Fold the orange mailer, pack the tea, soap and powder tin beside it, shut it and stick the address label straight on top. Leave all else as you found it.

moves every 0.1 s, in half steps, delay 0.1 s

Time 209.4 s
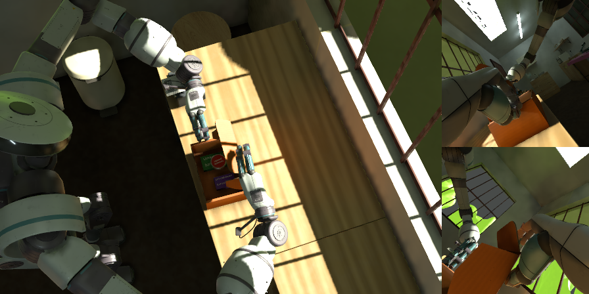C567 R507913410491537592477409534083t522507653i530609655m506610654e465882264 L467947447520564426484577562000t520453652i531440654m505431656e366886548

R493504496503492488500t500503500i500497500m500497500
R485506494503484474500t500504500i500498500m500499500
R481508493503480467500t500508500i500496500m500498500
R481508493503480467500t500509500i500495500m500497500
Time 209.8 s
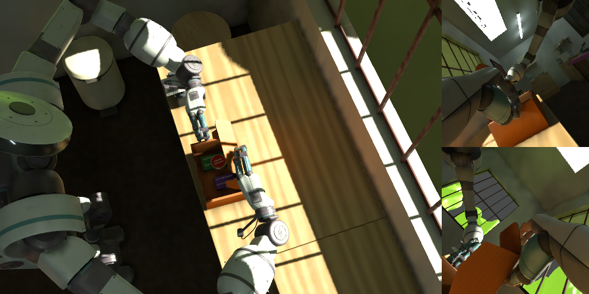C567 R505914409489537592466411531079t521509653i530607655m506608654e466882264 L467947447520564426484577562000t520453652i531440654m505431656e366886548

R482510492503482467500t501511500i500493500m500495500
R482512492504484465500t500511500i500492500m500494500
R482514492504484465500t500510500i500491500m500494500e509488508
R483516493504484465500t500505500m500495500e509486508
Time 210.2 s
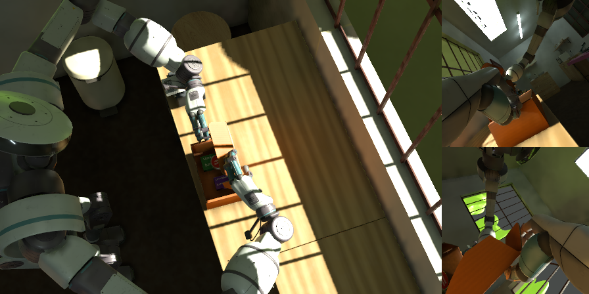C567 R501915407487537592441422523063t522520653i530603655m506604654e467881266 L467947447520564426484577562000t520453652i531440654m505431656e366886548

R487516490503486467500t500505499i500492499m500495499
R487518490503486467500t500504499i500492499m500497500
R490516489504486470500t500506499i500489499m500495500
R492518490504486470500t499497501i501500500m500500501
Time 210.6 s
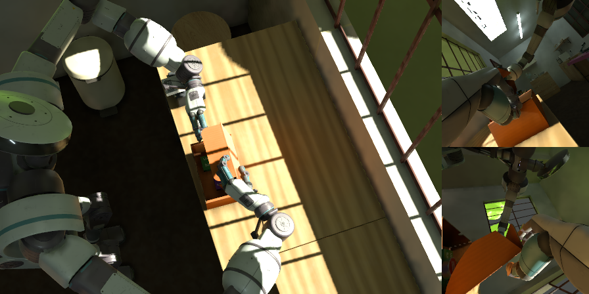C567 R497918406487537592422439513051t522527653i529599654m506598654e468879267 L467947447520564426484577562000t520453652i531440654m505431656e366886548

R487520490501490466500i501501500m500497500
R483522490498494464500t500496501i501499500m500500501
R480522491497496461500t500503500i501493500m500498500
R477522491497496461500t501508499i501488500m500498500
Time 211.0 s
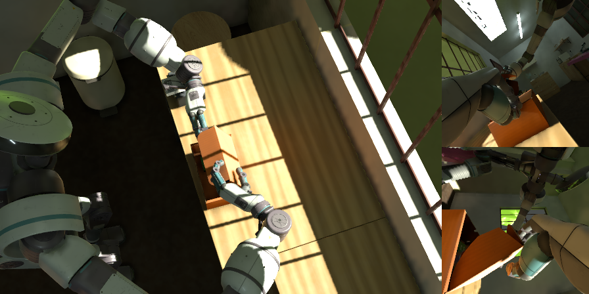C567 R494921404490538592409459506054t521525653i529604654m506595654e468877265 L467947447520564426484577562000t520453652i531440654m505431656e366886548

R477524491497496461500t501511498i501486499m500497499e487474474
R477526491495496460500t500505498i501489499m500499499
R480528491495498460500t500504499i501490499m500499499
R480530491493498461500t500499500i501494500
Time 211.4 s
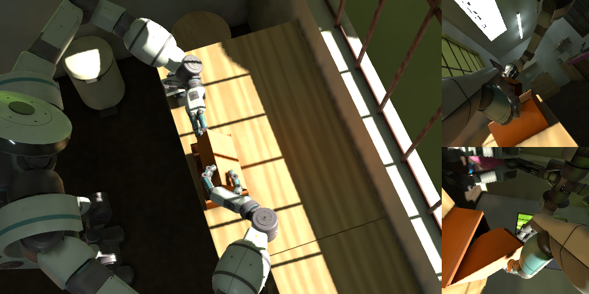C567 R488925403498541591401487504041t522535652i529598654m506593654e465873260 L467947447520564426484577562000t520453652i531440654m505431656e366886548

R477532491493498461500t500501500i501494500
R479532492493496461500t500502500i501493500
R482534492492496463500t500505499i501491499m500497500
R483534493491496464500
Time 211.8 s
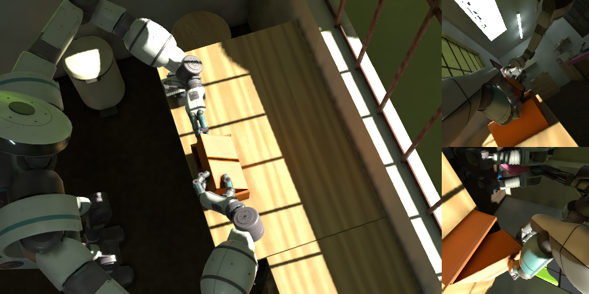C567 R483931401508543590401515502040t522534652i529596655m506593653e462870255 L467947447520564426484577562000t520453652i531440654m505430656e366886548

R491522495493498477500t501503499
Rt501501500i501494499
R505502499498500499500t501500501i500496500m500500501 L501516498
Rt501498501i500497500m500501501
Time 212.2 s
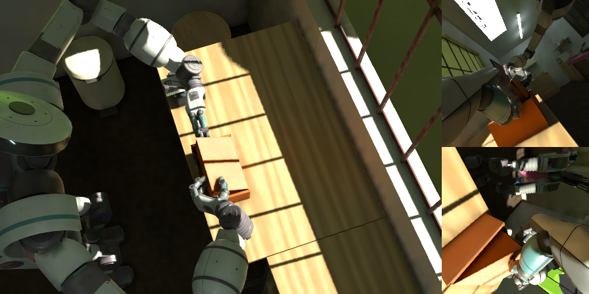C567 R480935400514545588405532499037t521535652i529594654m506590653e460868254 L467947447520564426484577562000t520453652i531440654m505430656e366886548

R504504500499500497500i500498500
R502514497498494487500t501498500m500501500
R499522495496490479500i500499500
R494524494497492482500t500501500i500499500
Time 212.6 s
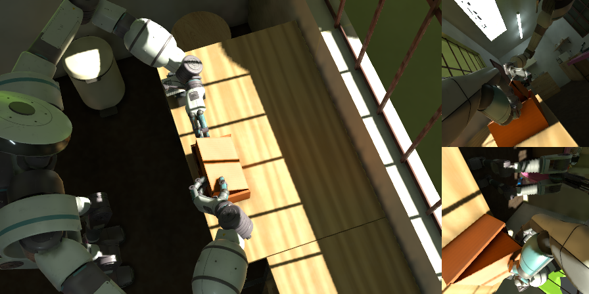C567 R480936399514545588407536496040t521532653i529595655m506591654e460868254 L467947447520564426484577562000t520453652i531440654m505430656e366886548

R493522496498496492500t500501500i500499500
R492516498500500500500t500501500i501500500
R494508499500502504500t500501500m500501500e500496500
R496504500500504504500t501500500i501500500m500502500
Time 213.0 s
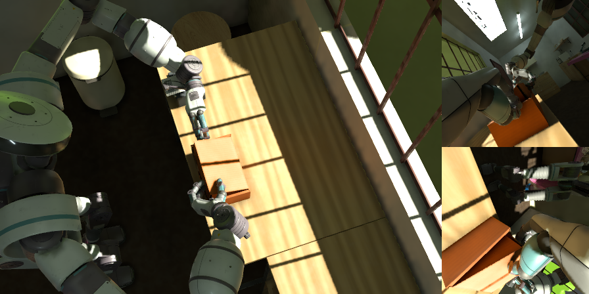C567 R478940398514544589410543492044t521530653i529597655m506591654e460868253 L467947447520564426484577562000t520453652i531440654m505430656e366886548

R495504501500504504500t501499500i500502500m500504500
R492506502500502507500t501492500i499507500m500507500
R493506500500502507500t501485500i500510500m500509500
R495506501501502505500t502484499
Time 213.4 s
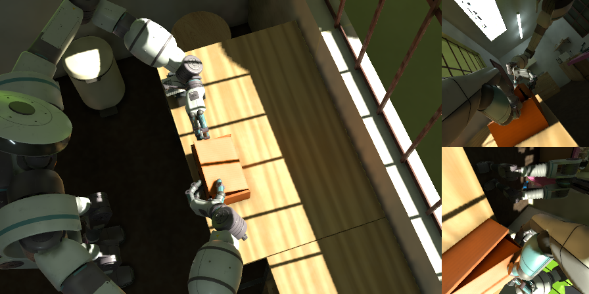C567 R477941398514545588408540495052t520525653i529599655m506595654e460868253 L467947447520564426484577562000t520453652i531440654m505430656e366886548

R495504501501502505500t502486499i501503500
Rt501496500i500499500
Rt500502501i500497500
Ri500497500
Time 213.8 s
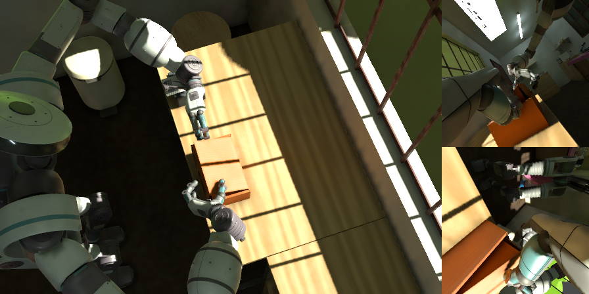C567 R475941398514545588407536496074t522510652i530606655m506602654e459869253 L467947447520564426484577562000t520453652i531440654m505430656e366886548

Ri500497500
R500504500t500498500i500501500m500503500 L501514498
R493512500500504507500 L501500498
R486520501503508515500 L499484502i501493502
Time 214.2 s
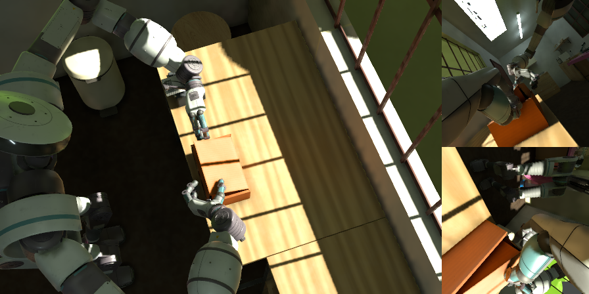C567 R475942398514545588407536496070t522513653i530603655m506603654e459869253 L467947447520564426484577562000t520453652i531440654m505430656e366886548

R483524502504512521500t500498500i500502500m500503500 L495468516t501503500i501489503m500500499
R484524504505512524500t501499500i500502500 L490454536t500513501i502482503m500485501
R485524505504512525500 L487450550t501519501i501475501m500478501
R488524505504512525500t502501500 L486452556i499479500m500483499
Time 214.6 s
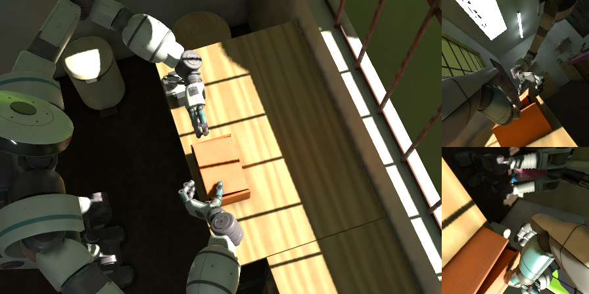C567 R472946399514545588403524504079t520507653i530606655m506606654e458873252 L466941451520565427483576563003t520456652i531434656m505431655e363882550

R494518503503508515500t502502500 L486452556i499485498m500490499
L486456552i499494498
R501502498501500503500t503503500 L490472533
hold
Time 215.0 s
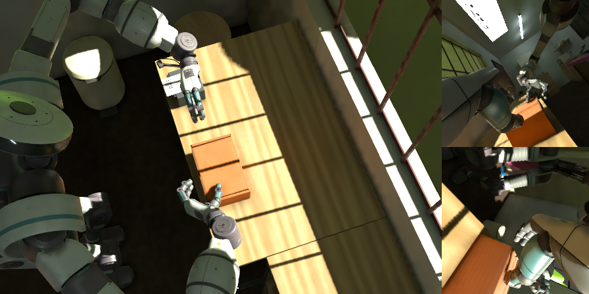C567 R471949399514545588401513510079t520507653i530607655m506607654e457876252 L463931462520565427483576563038t521472653i531412656m506414654e355875552

R500502500
Rt503503501 Lt501499500i499501499
R500502500
L500500500i499501500
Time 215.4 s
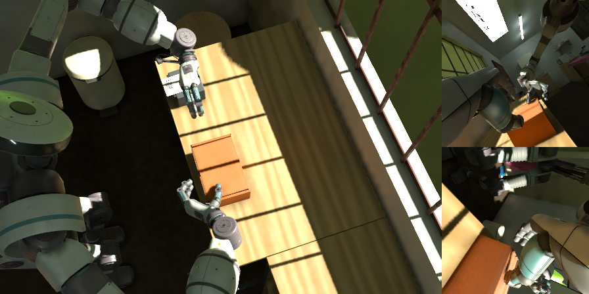C567 R471949399514545588401512509078t520508653i530607655m506607654e457877252 L463930464519565427483576563039t521472653i530413655m506413654e354874553

Rt504503501
Rt504503500 L499502502
hold
hold
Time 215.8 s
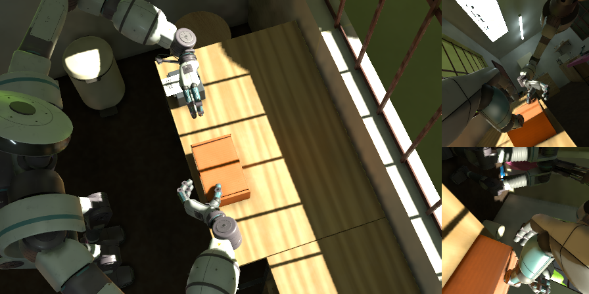C567 R471949399514545588401512510078t521509653i530607655m506607654e457877252 L462930464519565427483576563037t522471653i530413655m506413654e354874553

hold
Rt504503500
R500504500
R500506500
Rt505503501
R499506502
R499508502
Rt506503500
